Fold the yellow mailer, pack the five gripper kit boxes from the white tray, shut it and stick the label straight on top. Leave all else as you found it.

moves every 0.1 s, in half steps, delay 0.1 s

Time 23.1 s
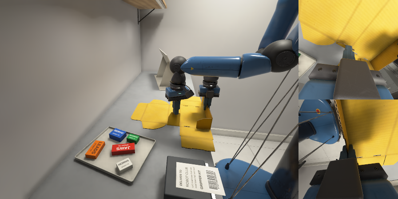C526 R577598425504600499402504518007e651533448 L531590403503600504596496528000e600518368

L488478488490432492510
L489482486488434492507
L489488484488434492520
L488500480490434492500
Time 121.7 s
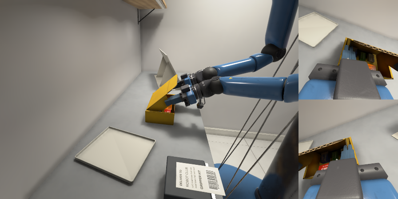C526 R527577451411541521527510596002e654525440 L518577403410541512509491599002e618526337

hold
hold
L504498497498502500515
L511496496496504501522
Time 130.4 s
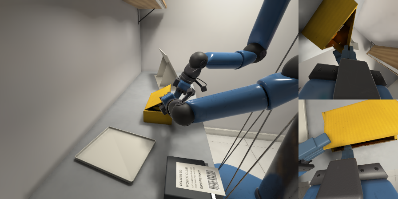C526 R528584414459591509521500598000e627525435 L517576406483525595454412515004e596523338

R512506498 L514530498504502526500
L510520496502502514500
R500498498
hold
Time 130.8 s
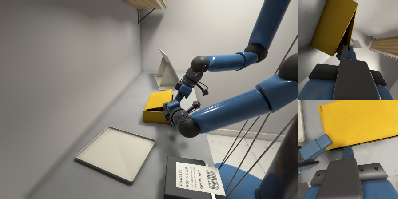C526 R530587414459591509521500598000e628526436 L519581406478517596472405511004e594522338

hold
R508486501
R518472501
R518452509 L506504499
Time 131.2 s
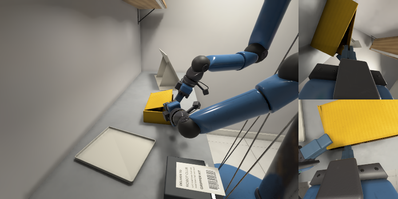C526 R531586413459591509521500598000e629526436 L519581406479517596472404511004e594522338

R507438519
R483448529499498494500
R458468538498496488500
R442488542498496486500
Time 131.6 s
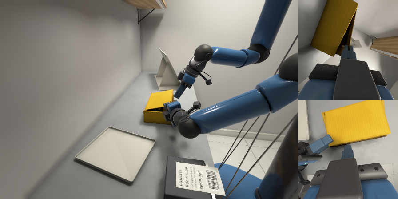C526 R532575417460591508520500598000e631526437 L520581405479517596473404511004e594522338

R440502539497496484500 L500504498497502496511
R460518525498496488500 L499502492
R482526511 L497502482500500498512
R495518505 L494496465
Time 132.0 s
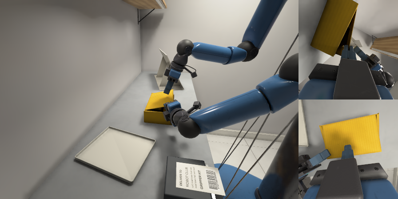C526 R520575425469595505517500599000e617524436 L520582405480518596472405512009e594522338

R500504500 L493490448496502501500
L495486450481506505500
L498484462465508510504
L498484474457508511500
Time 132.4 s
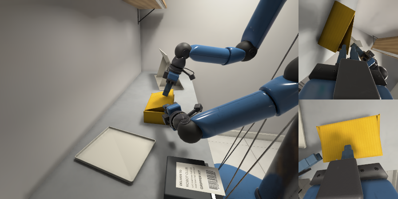C526 R519578426470595505517500599000e616523436 L518580395481523595474405518016e597523335

L499484480453510512500
L499484484451512512500
R502502500 L499486484452510514503
R504514499 L501486484452510514500
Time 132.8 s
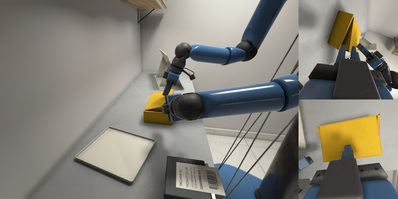C526 R519578426469595505517500599000e616523436 L518577390484553583485416551020e604525335

R506528499 L501486484452510514500
R508534499 L501484484452510514500
R508536499 L499484484451512512504
R506534499 L499486484451512512500
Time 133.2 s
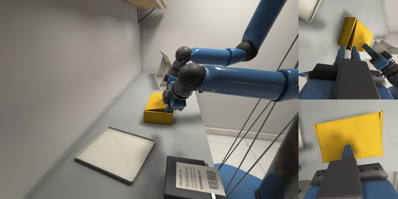C526 R520582425469595505517500599000e617524436 L518573387482578560499439579023e607525336

R504528501 L499486484452510514500
R502516502 L499486484452510514500
L499484484451510512503
L501486484455510512500
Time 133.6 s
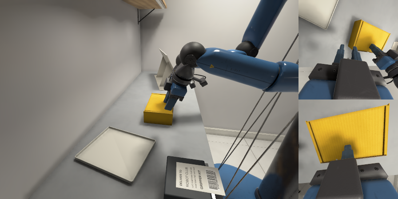C526 R521588425469595505517500599000e618524436 L518570383476593529511473596027e607525339

L500488486463508510500
L499492494479504506500
L500498498
hold
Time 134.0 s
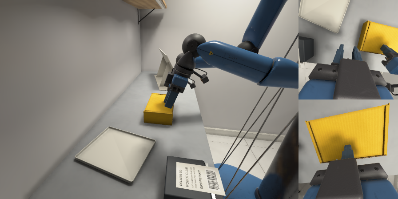C526 R521588425469595505517500599000e618524436 L518567380470595506517500598030e606525341

L500500500500500500500
hold
R500498500 L502500498502500500497
R502484502 L507502481508498497500
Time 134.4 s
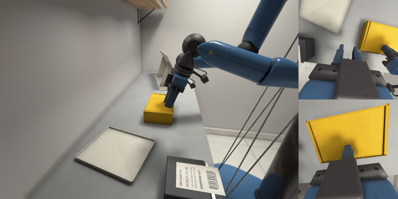C526 R521588425469595505517500599000e618524436 L518568380470595505517500598030e606525342

R505466507500500500510 L511502460515496493500
R509454527500500502508 L517504436525494492497
R511452551501500504513 L522506417533490492500
R514460569 L525506410535484494500
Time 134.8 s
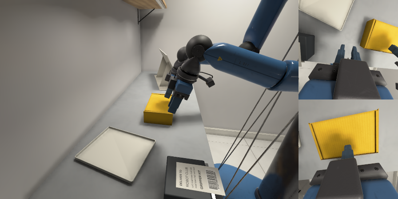C526 R523580430468595505517500599000e620524437 L521568369475595518513485598024e610526337

R513468577501502504520 L527506410538480496500
R512472581 L525508410538478498500
R512472583503502504521 L523508411539474501500
R512474581503500504500 L523506411537470504500
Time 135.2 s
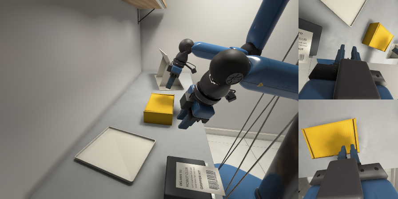C526 R526573447466594505517501598023e625525440 L526570349472587542498456590024e620527334

R513476575501500504503 L524506413538468506500
R509478561501502504500 L523508419536468510500
R505484544 L521508421535468512500
R504492522 L519506424533466513500
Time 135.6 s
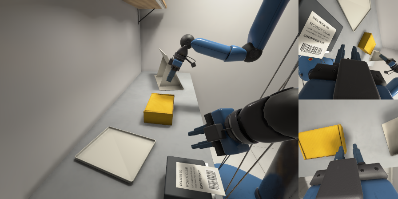C526 R528568462463593506518501598030e627526442 L531571330456570556482431570024e626526337

R501498506 L518506426531464515500
L518508428529464517500
L518508430530464519500
L518506430528464522500
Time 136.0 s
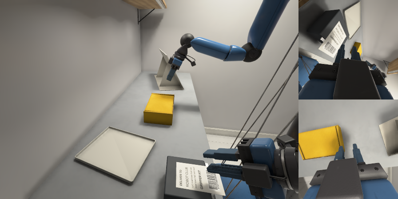C526 R528568464463593506518500598030e627526443 L535572313433548556476414545024e626526339

L518506430526464522500
L518506430526466522500
L518506428524464524500
L518506426522464525500
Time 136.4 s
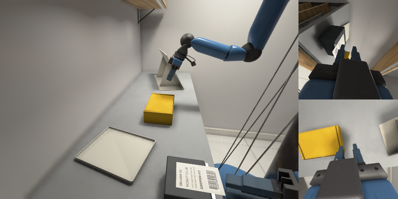C526 R529568464463593506518500598030e627526443 L539573297413524542484403520024e623526339

L518508430522466525500
L516506438518470521500
L512504453513476516500
L506502477
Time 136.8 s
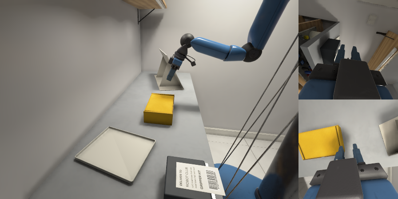C526 R528568464464593506518500598030e627526443 L543575283402502521498400503024e621527333

L501500494502496502500
hold
hold
hold
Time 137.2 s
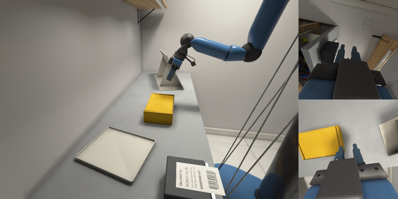C526 R528568464464593506518500598030e627526443 L544575281402500518500400500024e620527331

hold
hold
R502498500
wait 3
B499497500
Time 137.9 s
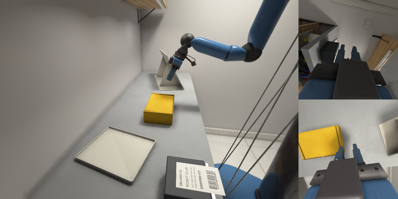C526 R529567464463593507518500598030e627526443 L544575281402500518500400500024e620527331

B497489500
B494478500
B491469500
B490462499
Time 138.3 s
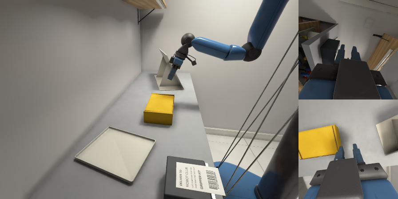C526 R531567469464593507518500598030e629526447 L546576286402500518500400500024e622527336

B489458499
B489458500
B489463500
B492470500
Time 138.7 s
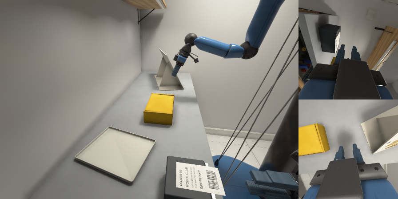C526 R540568488463593506518501598030e637526464 L555574305402500518500400501024e630527353

B494479500
B497490500
hold
hold
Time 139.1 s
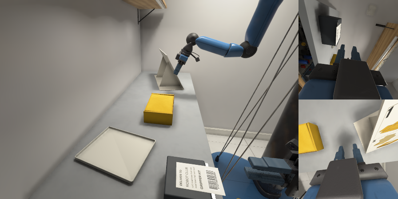C526 R544568495463593506518501598030e642526473 L558574312402500518500400501024e635527362

L489516496
L482528499
L476538500
L469544499
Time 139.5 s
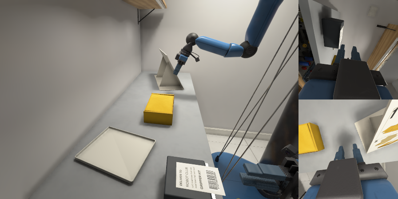C526 R543567494464593507518500598030e642526473 L555579311402500518500400500024e633526358

L464540500502500498500
L462530501
L464516502
L464504504
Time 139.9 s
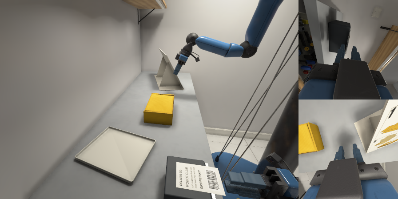C526 R543567494464593507518500598030e642526473 L546587311402500518500400500024e626524346

L469500507
L475498506
L484498503
hold
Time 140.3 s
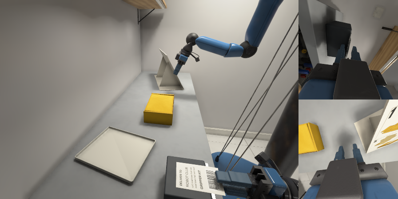C526 R543567494464593507518500598030e642526473 L540587312402500518500400500024e624524344

hold
L502500500500500500476
hold
hold
hold
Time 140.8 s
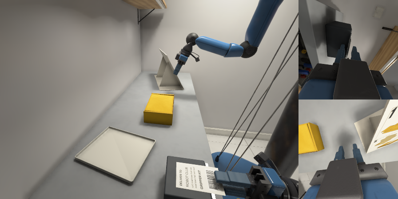C526 R543567494464593507518500598030e642526473 L540587312402500518500400500024e623524344

hold
hold
L502502500
L512496498
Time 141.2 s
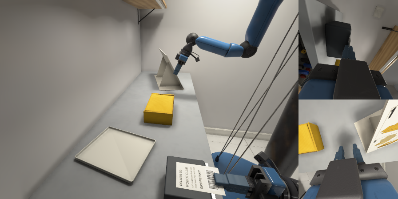C526 R543567494463593507518500598030e642526473 L540586313402500518500400500000e623524344

L526490496
L543478492
L549468491
L554460493
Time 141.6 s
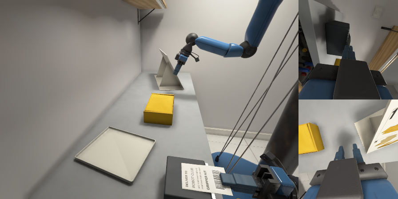C526 R543568494464593507518500598030e642526473 L545584311402501518499400500000e628525349

L557456492
L557456490
L555460490
L545468492500500502500
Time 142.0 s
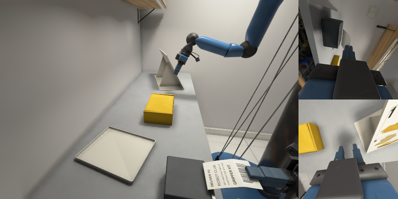C526 R543567494463593507518500598030e642526473 L558575309402501518499400500000e634526360

L533476492
L517486495
hold
hold
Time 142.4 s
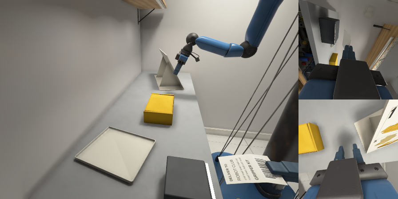C526 R543567494463593507518500598030e642526473 L566570308402500518500400500000e635527364

hold
hold
L480498503499500496500
L459496507496502490500
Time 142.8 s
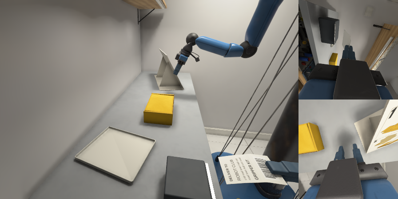C526 R543567494464593507518500598030e642526473 L565570308402500518500400500000e635527364

L433496514495504483500
L412496517494504479500
L401496517493502481500
L401496517493500483500
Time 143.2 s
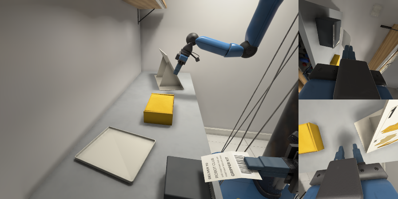C526 R543567494463593507518500598030e642526473 L551569311403512520488401503000e636527365

L402494519495496485500
L402494523496494487500
L409494536496492489500
L420496552496488490500
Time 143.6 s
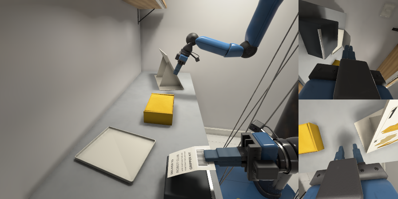C526 R543567494464593507518500598030e642526473 L529568315405524518477403507000e634527362

L444498575497488492500
L469498593497492496500
L485500600498494498500
R500498498 L489500601500496500500
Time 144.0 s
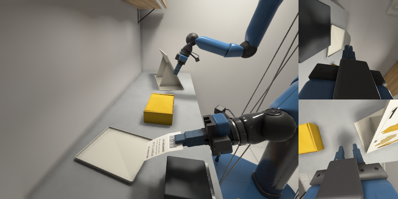C526 R543568494464593507518500598030e642526473 L516568331405530510471405507000e637527365

R491500481 L489500601500496502500
R479502461500500502500 L487500602501498504500
R466502443501500504500 L489504601501500506500
R460500434501500504500 L492504597501500506500
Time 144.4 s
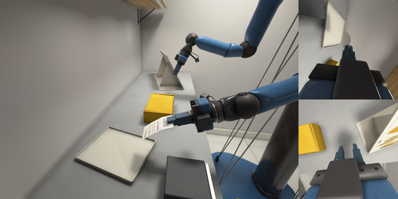C526 R541568490463593507518500598030e641525473 L514568354405529507471404507000e644526366

R468500445 L497502574503502504500
R479500463500500502500 L500498549503502504500
R485500470 L503500540
R485500472498500502500 L505502538501502504500
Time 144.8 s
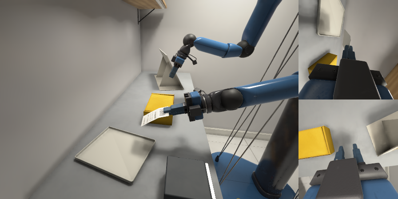C526 R534568478461592508519500598030e636525471 L513569370404525507475403505000e644526364

R483500472 L503500538501502504500
R477500459501500504500 L508504556501502506500
R465502439 L516510580502504510500
R457502426501500504500 L522512594504504511500
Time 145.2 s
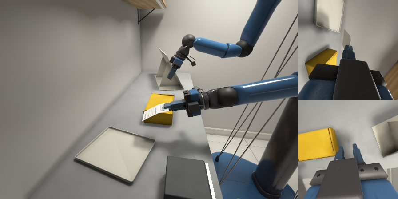C526 R530568471460591508519500598030e633524469 L514570380403523508478403505000e644526363

R456502424501500504500 L523512597504506511500
R456502424501500504500 L523514599504506511500
R455504427501500504500 L523514599504506513500
R455514429499498504500 L525514597505508515500
